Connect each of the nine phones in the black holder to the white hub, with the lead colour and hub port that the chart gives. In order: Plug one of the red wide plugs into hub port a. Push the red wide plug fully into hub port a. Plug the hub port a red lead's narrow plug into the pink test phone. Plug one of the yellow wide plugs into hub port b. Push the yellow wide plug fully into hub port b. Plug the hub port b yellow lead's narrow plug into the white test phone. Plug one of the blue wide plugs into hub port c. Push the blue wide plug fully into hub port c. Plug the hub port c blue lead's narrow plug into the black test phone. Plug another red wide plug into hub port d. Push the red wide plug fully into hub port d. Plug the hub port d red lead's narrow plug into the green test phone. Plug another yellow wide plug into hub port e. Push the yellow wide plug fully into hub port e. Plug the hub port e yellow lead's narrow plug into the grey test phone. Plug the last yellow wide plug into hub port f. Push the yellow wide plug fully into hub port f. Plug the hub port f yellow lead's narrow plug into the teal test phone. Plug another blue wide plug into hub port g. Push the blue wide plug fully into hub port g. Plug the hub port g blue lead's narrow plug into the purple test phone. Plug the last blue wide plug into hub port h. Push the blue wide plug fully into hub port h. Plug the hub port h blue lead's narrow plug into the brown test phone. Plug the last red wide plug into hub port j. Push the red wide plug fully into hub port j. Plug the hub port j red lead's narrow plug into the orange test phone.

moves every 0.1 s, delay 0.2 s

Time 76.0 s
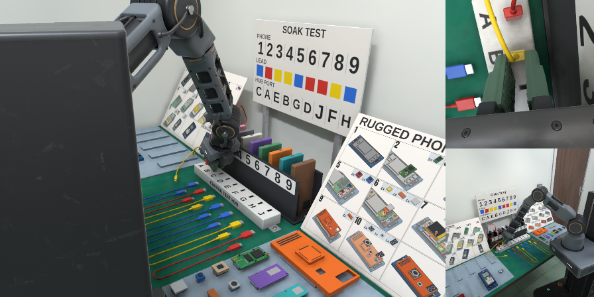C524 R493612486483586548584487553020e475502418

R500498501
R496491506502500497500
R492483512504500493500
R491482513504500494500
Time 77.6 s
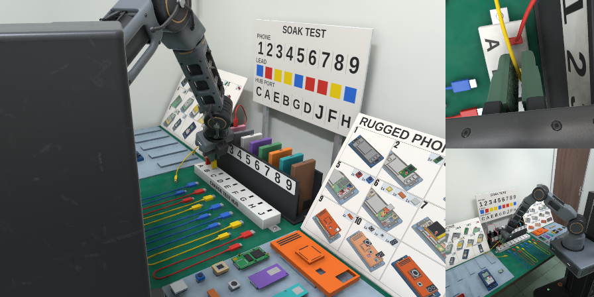C524 R490608491488585552583479552008e471500418

hold
hold
R499504501499500500521
R499497500
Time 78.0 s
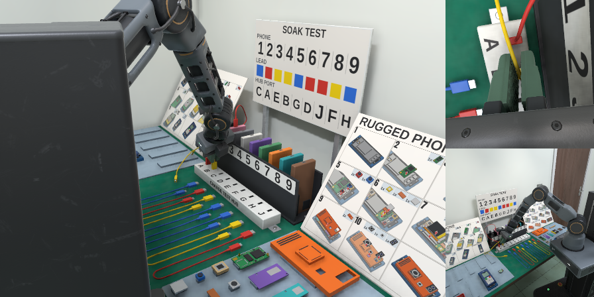C524 R490608491488585552583479552008e471500418

R499491495
R498485488501499500524
R493484483
R486486481500500500500
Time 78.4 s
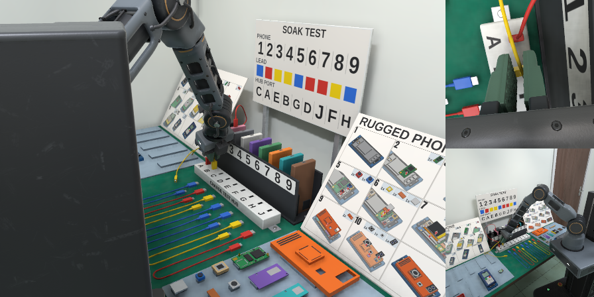C524 R489603488488585552582479553025e470496416

R474486476
R465486472
R458489471
R456493474
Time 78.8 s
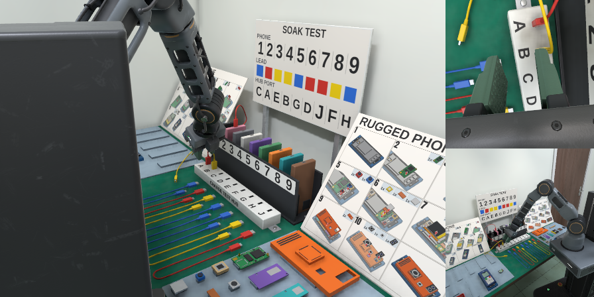C524 R480598479488585552583479553032e464487409

R462497481
R472499487
R485500493
hold
